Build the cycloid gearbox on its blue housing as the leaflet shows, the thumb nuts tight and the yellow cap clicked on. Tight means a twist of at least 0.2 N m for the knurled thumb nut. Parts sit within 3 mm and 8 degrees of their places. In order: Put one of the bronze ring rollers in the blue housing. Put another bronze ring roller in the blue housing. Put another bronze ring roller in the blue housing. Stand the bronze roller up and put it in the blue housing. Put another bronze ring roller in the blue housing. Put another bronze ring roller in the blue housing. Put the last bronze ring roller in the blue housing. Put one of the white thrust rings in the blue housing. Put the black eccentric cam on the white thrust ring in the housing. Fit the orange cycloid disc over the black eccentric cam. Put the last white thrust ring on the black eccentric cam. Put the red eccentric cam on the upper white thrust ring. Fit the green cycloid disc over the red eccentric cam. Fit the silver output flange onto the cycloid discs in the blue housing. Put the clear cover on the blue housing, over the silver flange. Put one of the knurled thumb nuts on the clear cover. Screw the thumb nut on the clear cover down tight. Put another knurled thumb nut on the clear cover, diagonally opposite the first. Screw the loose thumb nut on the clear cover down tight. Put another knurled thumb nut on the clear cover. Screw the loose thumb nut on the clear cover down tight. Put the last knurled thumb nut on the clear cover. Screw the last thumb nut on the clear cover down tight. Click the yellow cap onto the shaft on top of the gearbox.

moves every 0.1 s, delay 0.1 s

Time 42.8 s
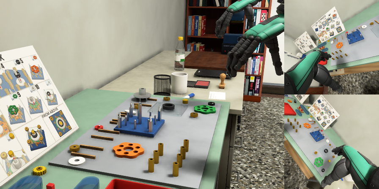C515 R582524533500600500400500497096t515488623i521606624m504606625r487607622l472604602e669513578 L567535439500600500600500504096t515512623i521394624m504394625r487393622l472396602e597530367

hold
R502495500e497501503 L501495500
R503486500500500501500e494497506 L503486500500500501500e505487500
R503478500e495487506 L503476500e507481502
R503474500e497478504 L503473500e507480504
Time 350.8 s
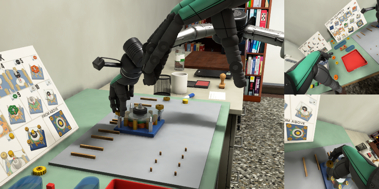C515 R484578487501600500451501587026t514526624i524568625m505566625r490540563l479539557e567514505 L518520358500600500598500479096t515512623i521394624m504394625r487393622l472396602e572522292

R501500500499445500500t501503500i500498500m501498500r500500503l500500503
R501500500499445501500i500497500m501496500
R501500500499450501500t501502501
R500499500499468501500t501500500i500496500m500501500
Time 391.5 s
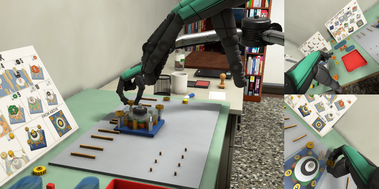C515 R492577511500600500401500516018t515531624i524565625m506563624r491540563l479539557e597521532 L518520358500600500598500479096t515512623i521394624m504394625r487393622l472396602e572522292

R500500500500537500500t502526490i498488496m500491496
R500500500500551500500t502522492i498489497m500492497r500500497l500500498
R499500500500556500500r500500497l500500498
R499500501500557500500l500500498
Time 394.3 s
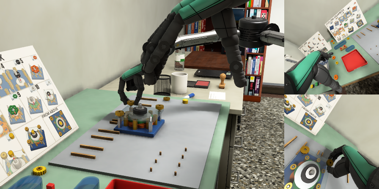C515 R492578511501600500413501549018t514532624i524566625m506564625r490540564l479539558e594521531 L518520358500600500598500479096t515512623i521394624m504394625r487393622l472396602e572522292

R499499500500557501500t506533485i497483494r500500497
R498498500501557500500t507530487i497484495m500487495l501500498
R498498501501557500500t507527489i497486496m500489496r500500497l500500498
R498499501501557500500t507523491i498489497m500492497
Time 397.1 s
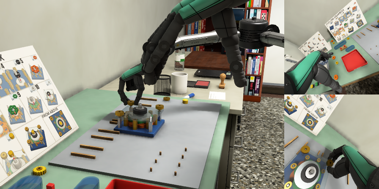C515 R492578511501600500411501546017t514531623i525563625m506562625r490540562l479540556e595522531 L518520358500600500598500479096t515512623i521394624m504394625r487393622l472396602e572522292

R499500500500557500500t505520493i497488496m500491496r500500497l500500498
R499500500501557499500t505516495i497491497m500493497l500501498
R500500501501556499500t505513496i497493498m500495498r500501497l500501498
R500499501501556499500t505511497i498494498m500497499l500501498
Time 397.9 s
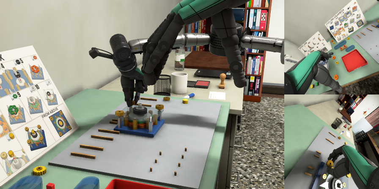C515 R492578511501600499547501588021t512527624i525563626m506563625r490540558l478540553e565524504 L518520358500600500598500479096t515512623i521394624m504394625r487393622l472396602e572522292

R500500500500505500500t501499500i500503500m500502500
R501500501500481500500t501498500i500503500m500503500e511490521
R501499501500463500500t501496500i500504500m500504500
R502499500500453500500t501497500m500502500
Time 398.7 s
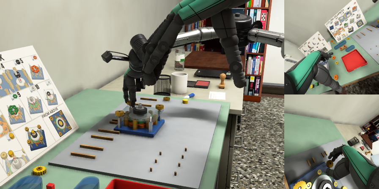C515 R492578511501600500468500595030t514524624i525569626m506568625r490539560l478540555e576518517 L518520358500600500598500479096t515512623i521394624m504394625r487393622l472396602e572522292

R501499501499445500500t501500500i499498499m500500501r500501505l501500504
R500498500499445501500t501504500i499494499m500496500
R500499500499446501500i499495500m500495500
R500499501500459501500m500495500l500500501
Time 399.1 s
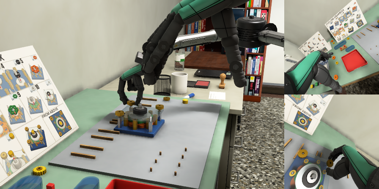C515 R492577510501600500406501533024t515527624i524566625m506566625r491540566l479539559e595522531 L518520358500600500598500479096t515512623i521394624m504394625r487393622l472396602e572522292

Rt500503500i500501500m500500499
R500500500499508500500t500503501m500501500
R500500500499534500500
R500500500500550500500t501512497i499490498m500492498r500500499l500500499
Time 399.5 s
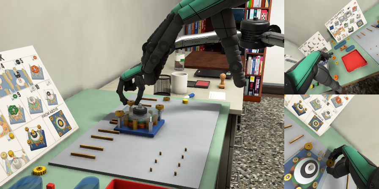C515 R492578511501600500405501530023t515529625i524567625m506565625r491540566l479539559e596522532 L518520359500600500598500479096t515512623i521394624m504394625r487393622l472396602e572522292

R499499500500556500500t503527489i498483495m499484494r500500497l500500497
R498499499500557500500t505533484i497480493m499482492
R499499499501557500500t505528488i498485495m499488495r500500497
R499499500501556500500t506525491m500490496r499500497l501501498
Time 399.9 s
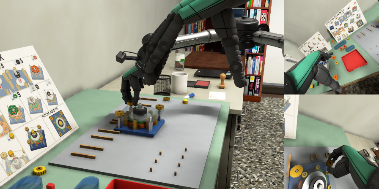C515 R492578511501600499455502589016t512531624i524564625m505560624r491540563l479539557e584521524 L518520359500600500598500479096t515512623i521394624m504394625r487393622l472396602e572522292

R498499500501556500500t507523492i498487496m500492497l501501498
R498499500500554499500t504512497i499494499m500496499r500500499l500500499
R499499500500549499500t501501500i499501500m500500499r501500502l500499501e469505454
R499499501500543500500t501500500i500502500m500501500
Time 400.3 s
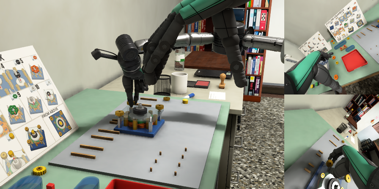C515 R492578511501600498531501595017t511530624i524563625m505561625r490540561l479540555e568523508 L518520358500600500598500479096t515512623i521394624m504394625r487393622l472396602e572522292

R499499501501527500500t501499499m500501499
R500499500500508500500i500503500m500501500e495498488
R500499500500484500500t501499499i500503500m500502499
R501499501500465500500t501498500i500503500
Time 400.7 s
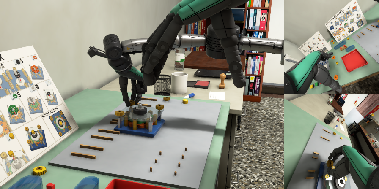C515 R491577511501600499551501586023t511527623i524566625m505564625r491540563l479539556e562523499 L518520358500600500598500479096t515512623i521394624m504394625r487393622l472396602e572522292

R501500501500454500500i500501500m500501499
R500500500500448500500
R501500499500446500500
R501500499499445500500
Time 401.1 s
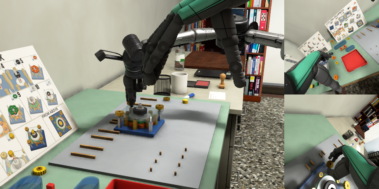C515 R491578511501600500490500599026t512525624i524568625m505565624r491540563l479539556e572519513 L518520358500600500598500479096t515512623i521394624m504394625r487393622l472396602e572522292

R501499500499445500500
R501499500500444500500t501500500m500502501r499500501l500500501
R500499500500445501500t503504501i500496500m501498501r499500503l500500503
R500500500499446500500
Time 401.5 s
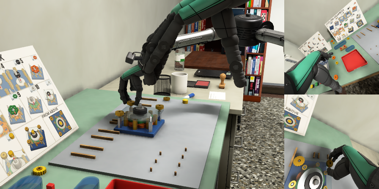C515 R492578511502600501421501561026t512525624i524567625m505566624r491540564l479539557e588519527 L518520358500600500598500479096t515512623i521394624m504394625r487393622l472396602e572522292

R500499501499457501500i500496501m501496501
R499498501499478502500t501502500i499498500m500499500
R500499501499494501500t502514495i498493497m500494497r500500498l500500499
Rt503527490i498487495m500489494r500500497l501500497
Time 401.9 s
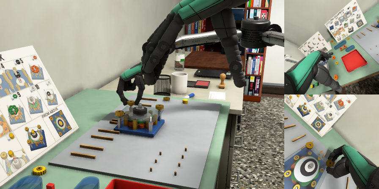C515 R492577511500600501401500516021t515528625i524565626m506564626r490540566l479539559e597522532 L518520359500600500598500479096t515512623i521394624m504394625r487393622l472396602e572522292

R500499500i498487495
Rt502528489i498485495m499488495r500500497
Rt502529488m499488495r500500497l501500497
R499498499t502528489
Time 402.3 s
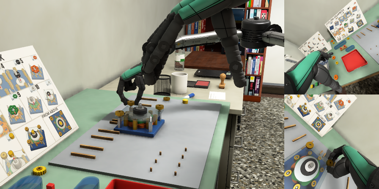C515 R492578511500600500401500516018t515531624i524564625m506562624r490540562l479539556e597522532 L518520359500600500598500479096t515512623i521394624m504394625r487393622l472396602e572522292

R499498499t502526489i498486495m500489495r500500497
R499498499t502525491i498488496m500490496r500500497l500500498
Rt502523491i498489496m500491496
Rt502521493i498490497m500492497r500501498l500501498
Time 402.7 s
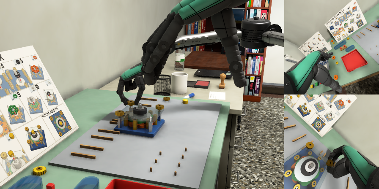C515 R492578511500600500401500516018t515531624i524564625m506562624r490540559l479539553e597522532 L518520359500600500598500479096t515512623i521394624m504394625r487393622l472396602e572522292

R499498499500502500500t501519493i498491497m500493497r500501498
R499498499500520500500t501518494l500501499
R499499499500542500500r499501499l500501499
R499499499500554500500t503519494
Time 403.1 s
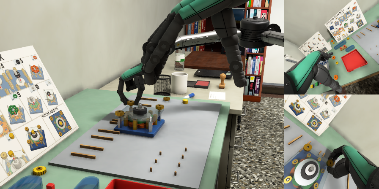C515 R492578511501600500406501535018t513530624i523564625m506563625r490541557l479540552e596522532 L518520359500600500598500479096t515512623i521394624m504394625r487393622l472396602e572522292

R499499499500556500500t504521493m500492496r499501499l500501499
R499499500501557500500t504522492i499490497m500491496r500502499
R499498500501557499500t505523492
R499498500501557499500t505524491i499489497m500490496
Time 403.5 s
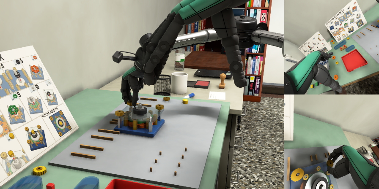C515 R492578510501600499461501592018t512530624i524563625m506563624r490542556l478541551e582520523 L518520358500600500598500479096t515512623i521394624m504394625r487393622l472396602e572522292

R499498500501556500500t504520494i498492498m500492497
R500498500501552500500t502508498i499497499m500497499
R500499500501547500500t501499500i500501500m500500499r500499500
R500499500500538499500t501499500i500502500m500501500
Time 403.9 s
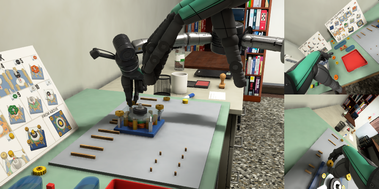C515 R491578511500600499537501593019t511530624i524564625m506563625r490543556l478541551e566523506 L518520358500600500598500479096t515512623i521394624m504394625r487393622l472396602e572522292

R501499499500520499500t501498500i500502500m500501500
R501499499501498500500t501498500i500502500m500502500
R501499500501476500500t501498500i500502500
R501499501500462500500m500501499
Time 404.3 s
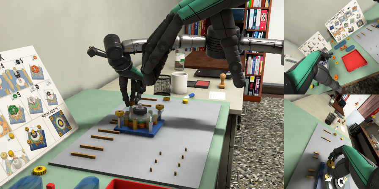C515 R491577511501600499552500585024t512527624i524566625m506566625r490542556l478541551e561525497 L518520358500600500598500479096t515512623i521394624m504394625r487393622l472396602e572522292

R501500501500453500500t500498500r500500501l500500501
R500500500500448500500t501499500m500501500r500500503l500499501
R500499499499446500500r500499503l500498505
R501499499499445500500t502499500i500501500m500501501l500499504
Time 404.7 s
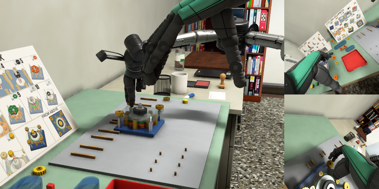C515 R491578511501600500484500599027t513526624i524567625m506567624r490542558l478541552e573521514 L518520358500600500598500479096t515512623i521394624m504394625r487393622l472396602e572522292

R501500500499444500500m500501501r500499505
R501500500499445500500t502501501i500499501m500500501r500499507l501499505
R500499501499446501500t501504500i500496500m500496500
R500499501499447501500i500495500m500495500
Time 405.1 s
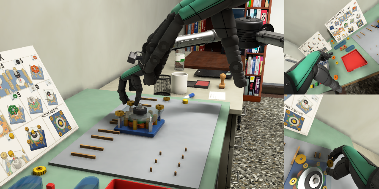C515 R492577510502600500417501556028t515525624i524568626m506568625r490540564l478539557e589521528 L518520358500600500598500479096t515512623i521394624m504394625r487393622l472396602e572522292

R500499501500463501500t500505500i499495500m500495500
R500499501500486501500t501510498i499495499m500496499r500500499
R500499500499514500500t503526491i498487495m500489495r500500497l500501498
R500500500499537500500t504536483i497481492m500484491l501500497e484493491
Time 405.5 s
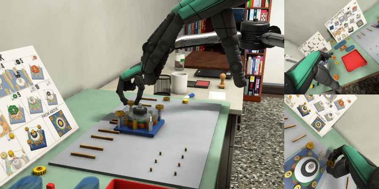C515 R492577510501600501402501520020t515529624i524564626m506564626r490540566l479539559e596523532 L518520359500600500598500479096t515512623i521394624m504394625r487393622l472396602e572522292

R499500500500550501500t503529488i497484494m500487493r500500497
R499499500500555501500t503528489m499486494r500500497l501501497
R499499500500557500500t503526490i497485495m499487495r500500497l501500497
R499499500501557499500t503525491i498486496m499488496r500500497
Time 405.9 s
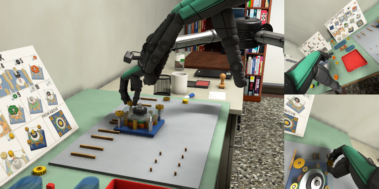C515 R492578510500600499439501579018t515531624i524563625m506563624r490540562l479539556e587521527 L518520358500600500598500479096t515512623i521394624m504394625r487393622l472396602e572522292

R499499500501557499500t503522492i498488496m500490496r500500497l500500498
R500499501501556500500t503518494i498490497m500492497
R500499501501553500500t501509498i499495499m500496499r500500499
R500499500500549499500t500501500i500501500m500500499r500500502l500500501
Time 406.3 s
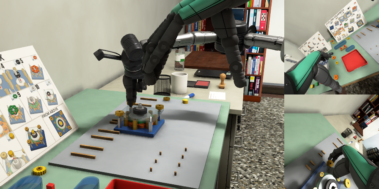C515 R491578511500600499515501599018t514530624i524563625m506563625r491540559l479539553e571522512 L518520358500600500598500479096t515512623i521394624m504394625r487393622l472396602e572522292

R500499500500542499500t501500500m500501500r500500502
R501499499500525500500t501499500i500502500m500501500
R501500499501504500500t501499500i500502500m500502500
R501500500501480500500t501497500i500503500m500503500l501500500
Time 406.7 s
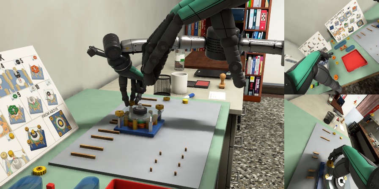C515 R491577511501600499558500582023t514528624i524566626m505566625r491540560l479539554e561526496 L518520358500600500598500479096t515512623i521394624m504394625r487393622l472396602e572522292

R500499501500463500500i499503499m500504499
R501499501499454500500t500497500m500502500
R501500500499449500500i500501500r500500502l500500502
R501500499500446500500t500499500m501500500l500500503e536490541
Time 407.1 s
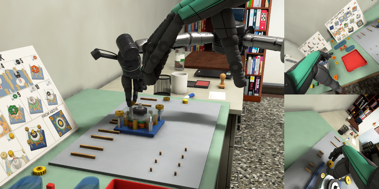C515 R491577511501600499508501600029t514525624i523568625m505569625r491540561l479539554e568523509 L518520358500600500598500479096t515512623i521394624m504394625r487393622l472396602e572522292

R501499499500445500500l500500503
R501499499499445500500r500500502l500500503
R501500500499445500500t501501500r499500504l500500503
R500499501499445501500t501505500i500495500m500496500
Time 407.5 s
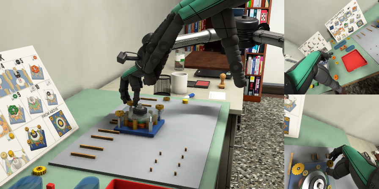C515 R492578510502600500433501575029t514525624i524569625m506569625r491540563l479539558e584520524 L518520358500600500598500479096t515512623i521394624m504394625r487393622l472396602e572522292

R500499501499446501500
R499499501499459501500t500505500i500495500m500496500
R499499501500480501500t500501500i499499500m500501500
Rt501516495i498492497m500494497r500501498l500500498
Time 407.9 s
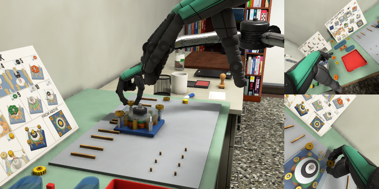C515 R492577510501600501402501517022t515528625i524564626m506565625r490540566l479539560e596523532 L518520359500600500598500479096t515512623i521394624m504394625r487393622l472396602e572522292

R500499500499500501500t503531488i497486495m499487495r500500497
Rt503534485i498484494m499485494l501500497
Rt504532486r500500497
R499499501500512500500r500500497l501501497
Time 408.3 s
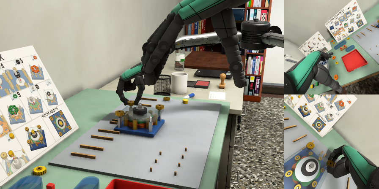C515 R492577510500600500401500516018t515531624i524563625m506563624r490540564l479539557e597524532 L518520358500600500598500479096t515512623i521394624m504394625r487393622l472396602e572522292

R499499500500533499500t503529488i498486495m500488495e486492492
R499499500500548499500t502525490i498488496m500490496r500500497l500500498
R499500500500555500500t502522491i498489496m500491496r500501497l500500498
R499499500501557500500t502519493i498491497m500493497l500500498
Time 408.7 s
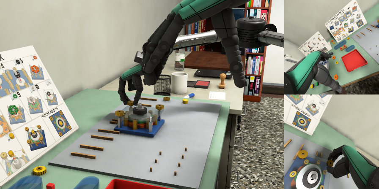C515 R492577510501600499421501561017t515531624i525563625m506564624r490540560l479540555e592521530 L518520358500600500598500479096t515512623i521394624m504394625r487393622l472396602e572522292

R499499501501557500500t502518494i498492497r500501497l500501498
R499499501501557500500t502518494l500501498
R500499500501558500500t503519494r500501498
R500499500501555499500t502511497i499496499m500496499r500501500
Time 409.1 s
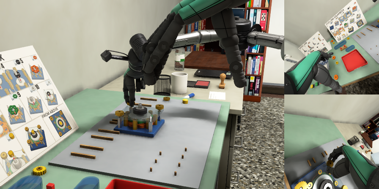C515 R491578510501600499491501600018t514530624i524563625m506564624r490541557l478541552e576521517 L518520358500600500598500479096t515512623i521394624m504394625r487393622l472396602e572522292

R500499500500550499500t500501500i500499500m500499500r500500501l500499501
R500499500500545500500t500499500i500501500m500501500
R501499500501529500500t501499500i500501500m500501500
R501500499501509500500t501499500i500502500m500502500
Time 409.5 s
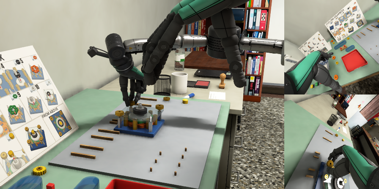C515 R491578511500600498556501583022t513528624i524564625m506565625r490541558l478540553e562525499 L518520358500600500598500479096t515512623i521394624m504394625r487393622l472396602e572522292

R501500500500486500500t501498500i500503500m500502500
R501499500500468500500m500503500
R501499500500457500500m500502500
R500500500500450500500t500498500m500501500r500499504l501499503
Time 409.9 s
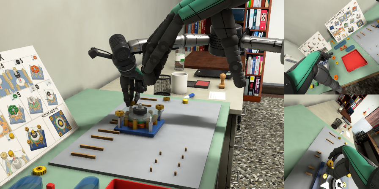C515 R491578511501600499532501595026t514526624i524567625m506568625r490541558l478540553e564524503 L518520358500600500598500479096t515512623i521394624m504394625r487393622l472396602e572522292

R501500500500446500500i499501500l501499504
R501499500500445500500t501499500l501500503e538492539
R501499500500445500500r500500502l500500502
R500499500499445500500r500500502l500500502
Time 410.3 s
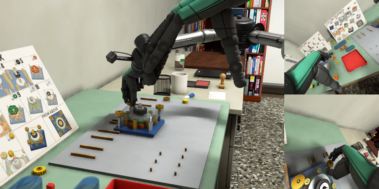C515 R491577510502600500455501589028t515525624i524568625m506569625r490540562l479539556e579521520 L518520358500600500598500479096t515512623i521394624m504394625r487393622l472396602e572522292

R500500500499445500500t500504500i500497500m500497500r500500504l500500503
R500499500499446501500
R500499501499454501500t500504500i500497500m500496500
R500499502499474501500t500501500i500496500m500496500
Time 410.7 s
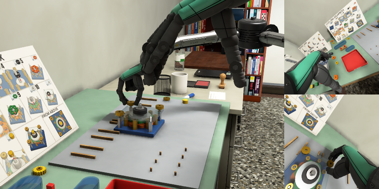C515 R492577510501600501405501531023t515528624i524566625m506566625r490540566l479539559e594522531 L518520358500600500598500479096t515512623i521394624m504394625r487393622l472396602e572522292

R499499501499499501500t501509498i500497499m500497499
R499500500499526500500t502526491i498489497m500490496r500500498l500500498
R500500499500545500500t505539481i497482493m499484492r500500497e480490488
R499499500500554500500t505538481m499483492l501500497
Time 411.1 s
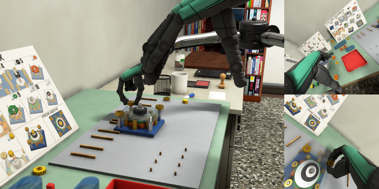C515 R492578510501600500409501540019t515530624i524564625m506564624r490540565l478539558e595523531 L518520359500600500598500479096t515512623i521394624m504394625r487393622l472396602e572522292

R499499500501556500500t505537483i497481493m499482492r500500497
R499499501501557500500t505535484m500483492r500500497l501501498
R499499501501557500500t505532486i498483494m500484493l501500498
R499499501500557500500t504529488i498485495m500487495r500500497l500500498
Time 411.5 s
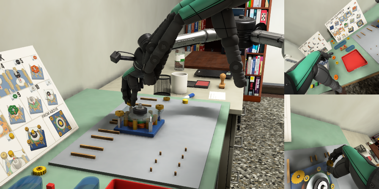C515 R492578510501600499466501594017t515531624i523563625m506563624r490540561l479540556e581520522 L518520358500600500598500479096t515512623i521394624m504394625r487393622l472396602e572522292

R499499501500555499500t503520493i499491497m500492497r500500498l500500499
R500499500501551499500t501506498i499498499m500497499r500500501l500500501
R500499500501546499500t501500500i499501500m500500499
R500499500500534500500t500499500i499501500m500501500
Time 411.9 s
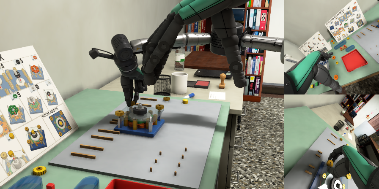C515 R491578511501600499540501591019t514530624i524564625m506564625r491540560l479540555e566523505 L518520358500600500598500479096t515512623i521394624m504394625r487393622l472396602e572522292

Rt501499500i499502500m500502500
R501500500501493500500t501498500i500502500m500502500
R501500500501473500500t501497500i500503500m500503500
R501499500500460500500
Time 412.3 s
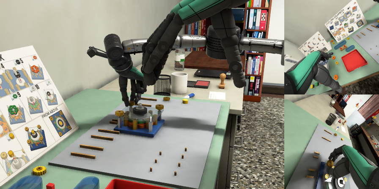C515 R491578511501600499550500587024t515528624i523567625m506567625r491540561l479540556e561525497 L518520358500600500598500479096t515512623i521394624m504394625r487393622l472396602e572522292

R501499500499452500500t500497500m500501500r500500502l500500501
R501500500500447500500i501500500l500500502
R501500500500445500500t500499500r500501503
R501499500499445500500r500500502l500500502
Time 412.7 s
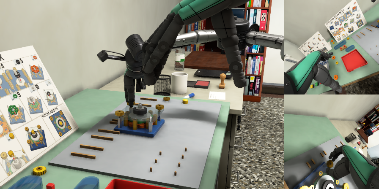C515 R491578510501600500480500598029t515525624i524569625m506569625r491540563l479540557e573521515 L518520358500600500598500479096t515512623i521394624m504394625r487393622l472396602e572522292

R500499500499445500500r500500502l500500502
R500499500500444500500t500502500i500498500m500498500r499500502l500499502
R500499500500445501500t500504500i500496500m500496500e534503522
R500499501499449501500
